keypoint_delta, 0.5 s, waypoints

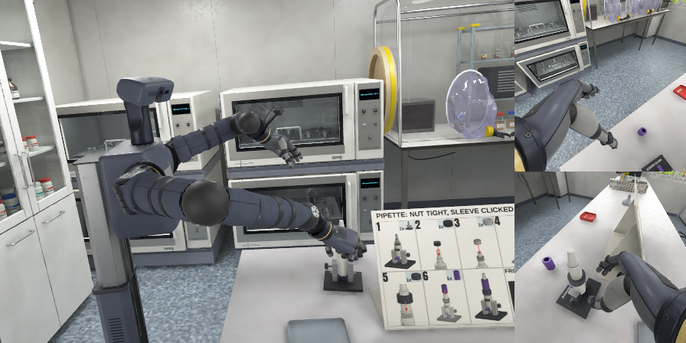R 206 524 1002, 5 87 50, 99 1 -11, 53, tips 15 13 124, 24 81 125, 6 81 125, -10 40 66, -21 39 60. L 107 310 1296, 51 84 -18, -34 0 -94, 96, tips 15 12 123, 21 -106 124, 4 -106 125, -13 -107 122, -28 -104 102. Base. Camera 1554, -2 25 97, 100 8 0

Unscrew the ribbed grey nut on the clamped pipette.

R508528550505500500496499501i500501499m500500499r500500499l500500500 L500500500t500500500i500500500m500500500r500500500 B500500500
